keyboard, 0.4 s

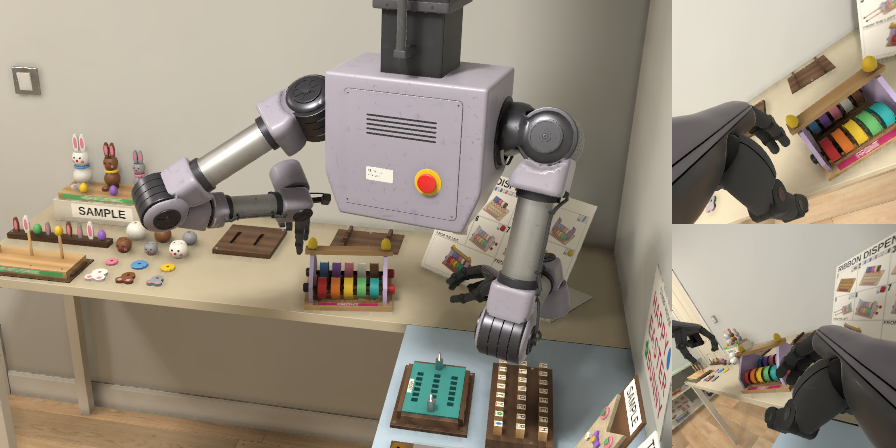R 266 903 1693, -91 40 9, 1 -20 98, 36, tips 15 21 124, 23 73 126, 5 72 125, -11 40 66, -27 38 59. L -83 847 1832, 0 100 0, -4 0 -100, 60, tips 15 -9 124, 24 -84 125, 5 -84 125, -11 -40 66, -27 -38 59. Base. Camera 1849, 0 40 92, 100 0 0

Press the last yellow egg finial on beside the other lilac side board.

esc
